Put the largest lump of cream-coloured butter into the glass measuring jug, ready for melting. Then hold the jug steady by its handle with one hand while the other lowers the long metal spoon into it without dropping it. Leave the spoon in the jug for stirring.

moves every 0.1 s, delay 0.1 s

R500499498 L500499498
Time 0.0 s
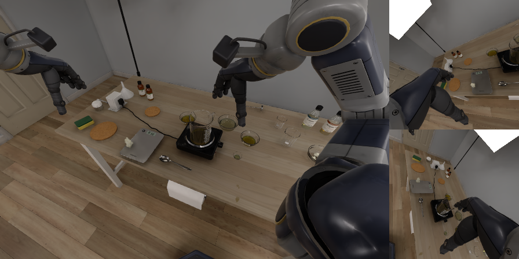C547 R523562331500600500461500592096t515488623i521606624m504606625r487607622l472604602e598554319 L416565345501600501509501400096t515512623i521394624m504394625r487393622l472396602e386558261

R500502498 L500502498
R500508499e500509501 L500508499e501509501
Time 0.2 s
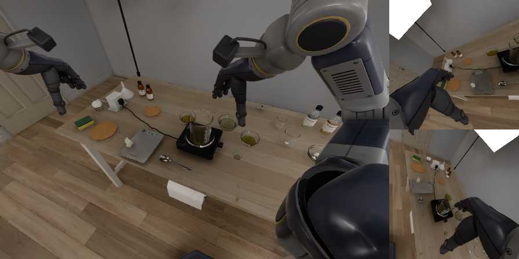C547 R523562331500600500461500592096t515488623i521606624m504606625r487607622l472604602e598554319 L416565345501600501509501400096t515512623i521394624m504394625r487393622l472396602e386558261

R500515499e500516500 L500515499e501516501
R500522499e500522500 L500521499e500521501
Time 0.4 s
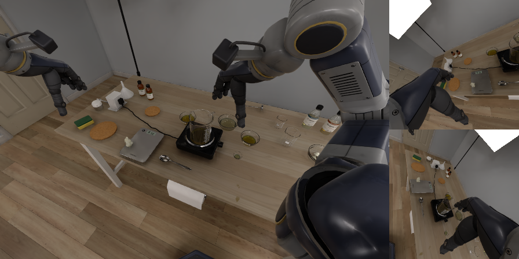C547 R523563331500600500461500592096t515488623i521606624m504606625r487607622l472604602e598553320 L416566345501600501509501400096t515512623i521394624m504394625r487393622l472396602e386558261

R500523499e500523500 L500523499e500522500
R500521498e500522501 L500522499e500522500
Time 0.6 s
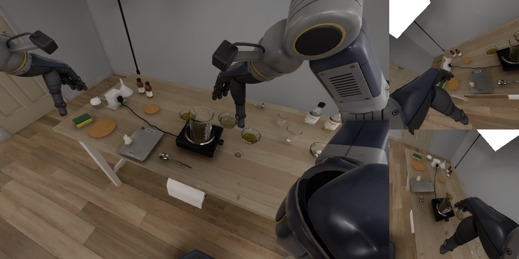C547 R523564331500600500461500592096t515488623i521606624m504606625r487607622l472604602e598553319 L416567345501600501509501400096t515512623i521394624m504394625r487393622l472396602e386558261

R500518498e499519501 L500518498e500519501
R500516498e499518500 L501516498e500517501
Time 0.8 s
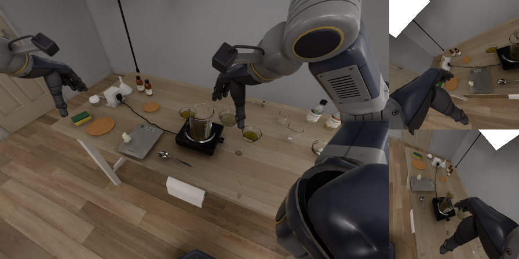C547 R523564331500600500461500592096t515488623i521606624m504606625r487607622l472604602e598554319 L416567345501600501509501400096t515512623i521394624m504394625r487393622l472396602e386559261

R500517498e499519500 L501517498e501519501
R501520498e500521500 L500520498e501521501
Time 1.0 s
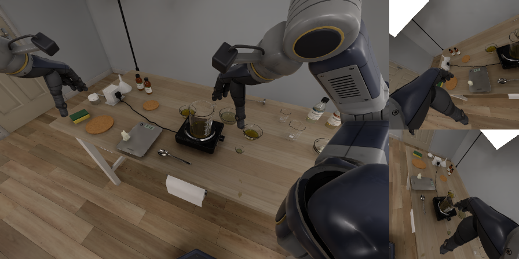C547 R523564331500600500461500592096t515488623i521606624m504606625r487607622l472604602e598554319 L416567345501600501509501400096t515512623i521394624m504394625r487393622l472396602e386558261

R500520499e500521500 L500520499e500521501
R500516499e499518501 L500516499e501518501
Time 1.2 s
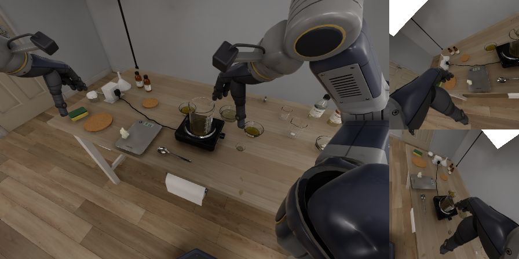C547 R523564331500600500461500592096t515488623i521606624m504606625r487607622l472604602e598554319 L416567345501600501509501400096t515512623i521394624m504394625r487393622l472396602e386558261

R500509499e498511501 L500508499e501511502
R500502498
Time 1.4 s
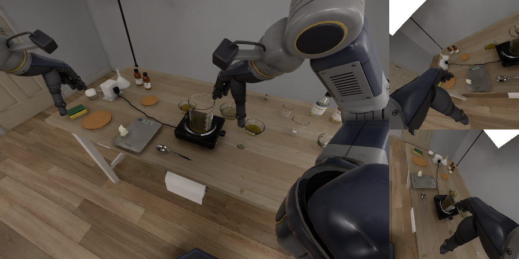C547 R523562331500600500461500592096t515488623i521606624m504606625r487607622l472604602e598553319 L416566345501600501509501400096t515512623i521394624m504394625r487393622l472396602e386558261

hold
hold
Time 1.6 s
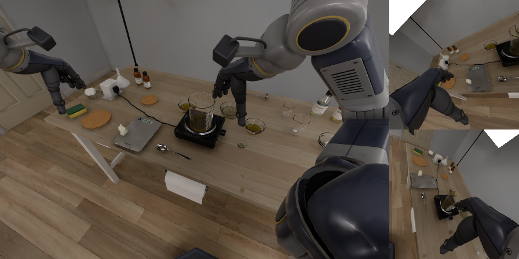C547 R523562331500600500461500592096t515488623i521606624m504606625r487607622l472604602e598554319 L416565345501600501509501400096t515512623i521394624m504394625r487393622l472396602e386558261

L500501498
hold
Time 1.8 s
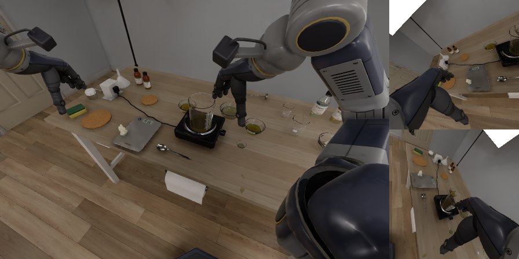C547 R523562331500600500461500592096t515488623i521606624m504606625r487607622l472604602e598554320 L416565345501600501509501400096t515512623i521394624m504394625r487393622l472396602e386558262

Rm500499500
Ri498500500m500485500r500492501l500499501
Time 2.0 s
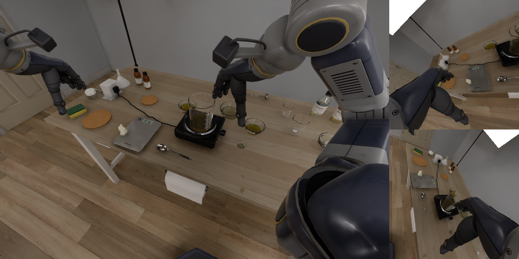C547 R523562331500600500461500592096t515488623i521606624m504606625r487607622l472604602e598554319 L416565345501600501509501400096t515512623i521394624m504394625r487393622l472396602e386559261

Ri496500500m500453485r500462496l502480507
Ri495500500m501445465r502437471l505448498
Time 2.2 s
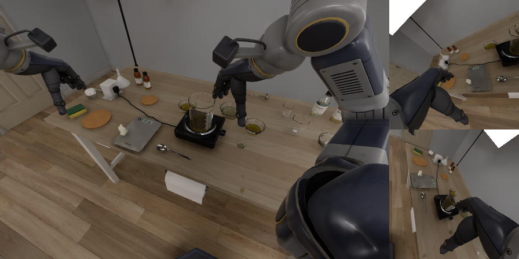C547 R523562331500600500461500592096t515488623i520606624m504596625r487601622l472603603e598554319 L416566345501600501509501400096t515512623i521394624m504394625r487393622l472396602e386559261

Rm502459453r502447450l507438471
Ri498500500m502483465r502475452l505460452
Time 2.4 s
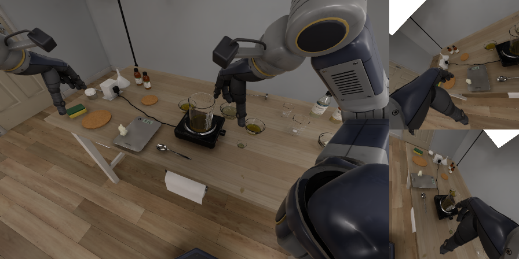C547 R523562331500600500461500592076t515488623i517605624m505553601r488552605l475565607e598554319 L416565345501600501509501400096t515512623i521394624m504394625r487393622l472396602e386559261

Rr501496473l502487464
Rm501499495l500500483
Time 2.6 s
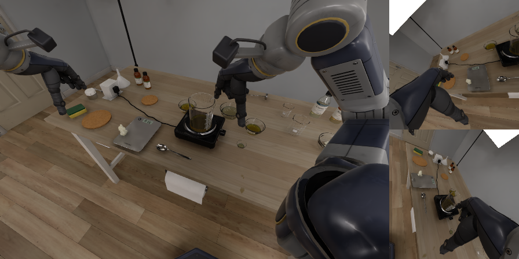C547 R523562331500600500461500592071t515488623i516605624m506544577r489540571l479538569e598554319 L416565345501600501509501400096t515512623i521394624m504394625r487393622l472396602e386559261

hold
Rm500500499r500500499l500501497 Lm500501500
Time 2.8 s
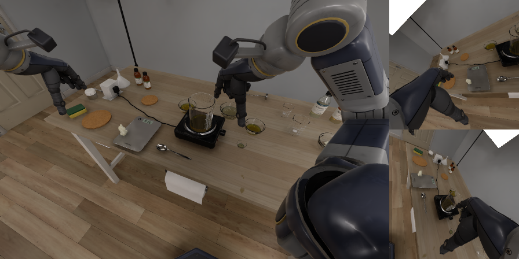C547 R523562331500600500461500592072t515488623i515605624m506544575r490540567l478538562e598554319 L416565345501600501509501400096t515512623i521394624m504394625r487393622l472396602e386559261

Li498500500m500515500r500508501l500501501
Li496500500m500547485r500538496l502520507
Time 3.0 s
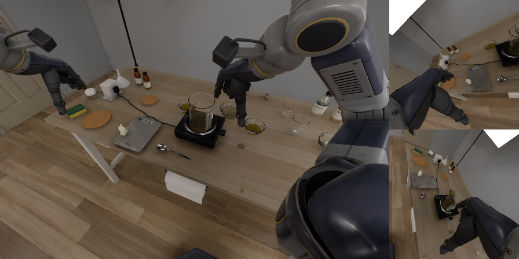C547 R523562331500600500461500592072t515488623i515605624m506544575r490540567l478539560e598554319 L416565345501600501509501400096t515512623i521394624m504395625r487393622l472396602e386559261

Li495500500m501555465r502563471l505552498
Lm502541453r502553450l507562471
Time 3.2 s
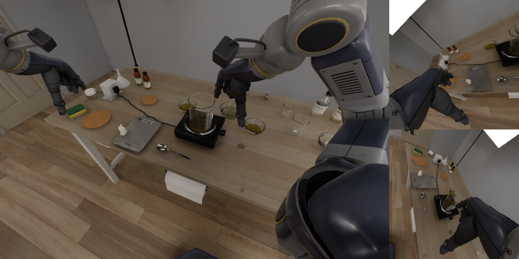C547 R523562331500600500461500592072t515488623i515606624m506544574r490540566l478539560e598554319 L416565345501600501509501400085t515512623i518395624m504428618r487420621l473409608e386559261

Rl501500500 Li498500500m502517465r502526452l505540452
Ll502513464
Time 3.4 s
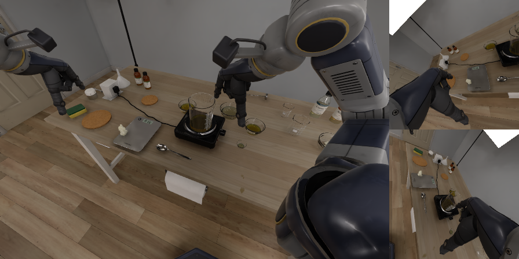C547 R523562331500600500461500592072t515488623i515605624m506544574r490540566l478539560e598554319 L416565345501600501509501400072t515512623i516396624m505454584r489459583l478458588e386559261

Lm501501495r501500492l500500483
Lr501499497
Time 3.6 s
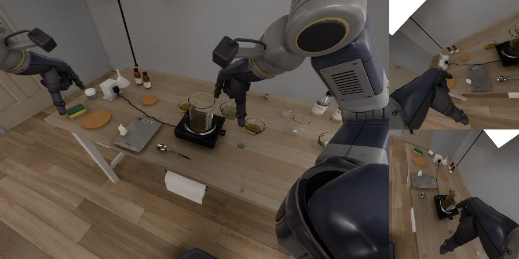C547 R523562331500600500461500592072t515488623i515606624m506544574r490540566l479539560e598554319 L416565345501600501509501400072t515512623i515395624m506456575r490460568l478462564e386559261

R498501500e501500500 Lm500500499l500499497
R493504503500500501500e504494495 Lr500500499
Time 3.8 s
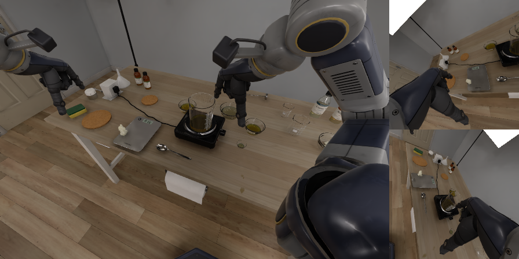C547 R523562331500600500461500592072t515488623i515605624m506544574r490540566l479539560e598554319 L416565345501600501509501400072t515512623i515395624m507456575r490460567l478462561e386559261

R485509508500501503500t500508501i500492501e501495498
R477515513500502504500t500512501i500489501e493501507
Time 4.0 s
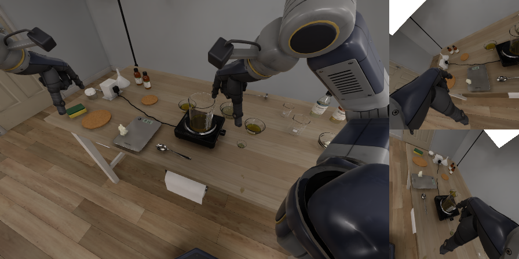C547 R521563333499600500461500592071t515488623i515605624m506544574r490540566l479539560e598552318 L416565345501600501509501400072t515512623i515395624m506456574r490460566l478461560e386558261

R469520518500502505500t500513501i500487501e489502511 Ll501500500
R463523522500503507500t500513500i500487500e485505514
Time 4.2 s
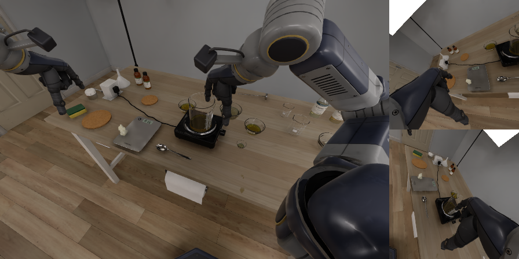C547 R514568336496600499462499593057t515497624i516596625m506544574r490540566l479539560e597552320 L416565345501600501509501400072t515512623i515394624m506456574r490460566l478461560e386558262

R461524523500503507500t500512500i500488500e480507517
R461525523501503507500i500492500m500500499r500500499l500500499
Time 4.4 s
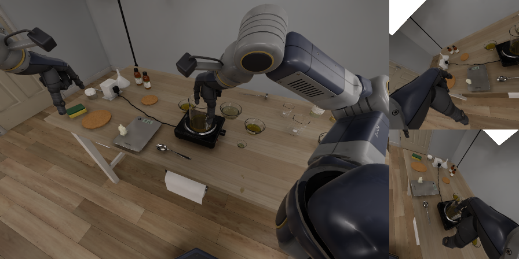C547 R506573341491600499464498593046t515505624i515587625m506544574r490540566l479539560e594553323 L416565345501600501509501400072t515512623i515394624m506456574r490460566l479461560e386558261

R461525523501503507500t500503500m499500500
R460525524500503508500t500507500i500492500m500500499
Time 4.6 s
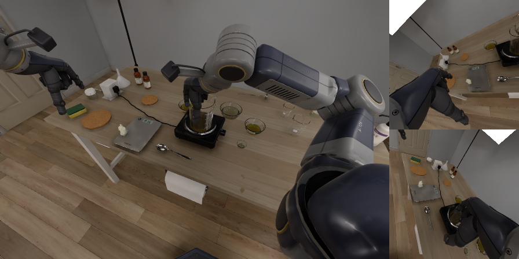C547 R497579347486599499467496594038t515510624i516582625m506544574r490540566l479539559e589555326 L416565345501600501509501400072t515512623i515394624m506456574r490460566l479461560e386558261

R460525524500503508500t501516498i501484498m500500497r500500497l500500498
R461526523501503507500t499500500i500502500m500500501r500500501l500500501e474516514
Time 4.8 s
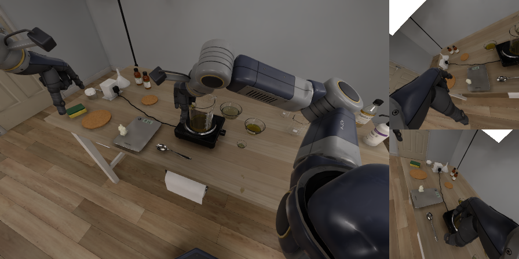C547 R488584352480598499469495595032t515513624i516578625m506544573r490540565l479539559e583559330 L416565345501600501509501400072t515512623i515394624m506456574r490460566l479461560e386558261

R461526523501503507500t499495500l500500501e473516512 Le500501501
R460525524500503507500i499510501m500500502e470518511
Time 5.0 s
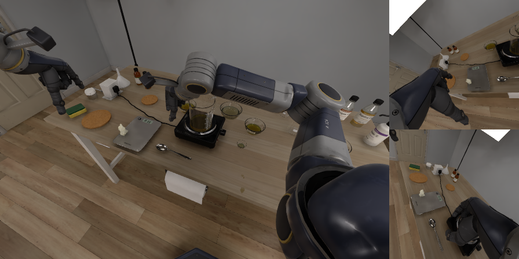C547 R479590357476597499471493595027t515517624i516576625m506544573r490540565l479539559e577562333 L416565345501600501509501400072t515512623i515394624m506456574r490460566l479461560e386558261

R460525524500503507500e470520509
R461525524501503508500e469520507
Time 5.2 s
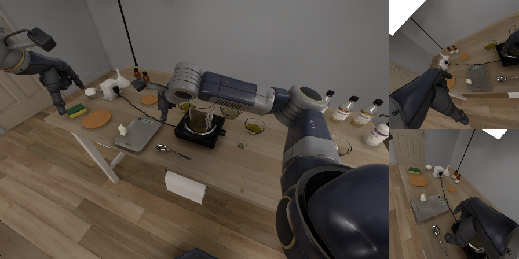C547 R469596363471596499473493596035t514512624i515582625m506544574r490540566l478539560e571566336 L416565345501600501509501400072t515512623i515394624m506456574r490460566l479461560e386558261

R461525524501503508500e469520505
R461526524500503507500e468521503
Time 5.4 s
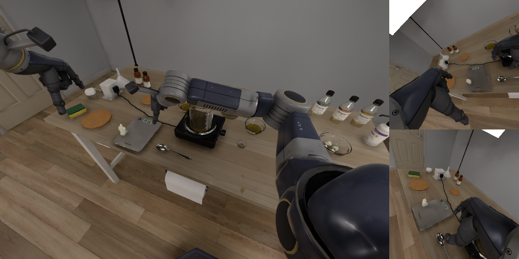C547 R460601368466594500476491597036t514512624i515582625m506544574r490540566l478539560e564570337 L416565345501600501509501400072t515512623i515394624m506456574r490460566l479461560e386558261

R460526524500504507500e465517502
R460526523501504508500
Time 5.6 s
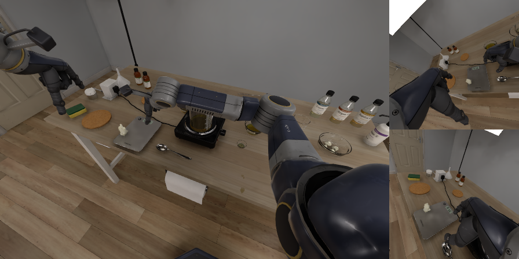C547 R451607374461592500478491597036t514512624i515582625m506544574r490540566l478539560e557574338 L416565345501600501509501400072t515512623i515394624m506456574r490460566l479461560e386559261

R461525523501503508500
R461525524500503507500
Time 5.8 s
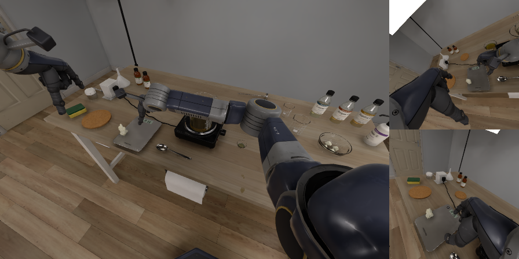C547 R442613379456590501481489598036t514512624i515582625m506544574r490540566l478539560e550577338 L416565345501600501509501400072t515512623i515394624m506456574r490460566l479461560e387558261

R462526523500503507500e459510494
R464528520500503506500
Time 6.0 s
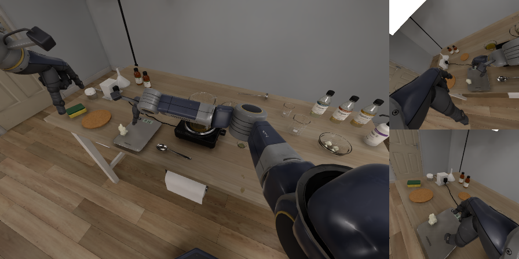C547 R433619384452588502483489598036t514512624i515582625m506544574r490540566l478539560e541581337 L416565345501600501509501400072t515512623i515394624m506456574r490460566l479461560e387558261

R468530515500503505500
R473530510501502504500
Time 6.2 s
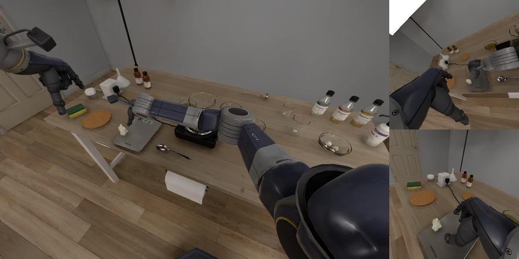C547 R425625388449586502485489598036t514512624i515582625m506544574r490540566l478539560e532583335 L416565345501600501509501400072t515512623i515394624m506456574r490460566l479461560e387558261

R481524505
R489517502
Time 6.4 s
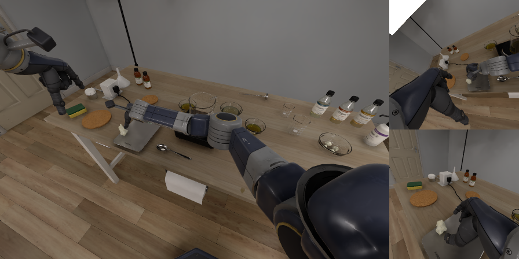C547 R419632390447585503486488598036t514512624i515582625m506544574r490540566l478539560e525585332 L417565345501600501509501400072t515512623i515394624m506456574r490460566l479461560e387559261

R495510500
hold
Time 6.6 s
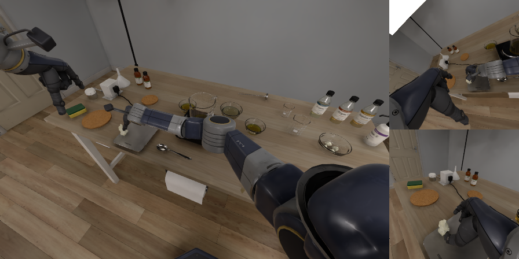C547 R417635391447584504487487598036t514512624i515582625m506544574r490540566l478539560e520586330 L417565344501600501509501400072t515512623i515394624m506456574r490460566l479461560e387559261

hold
hold
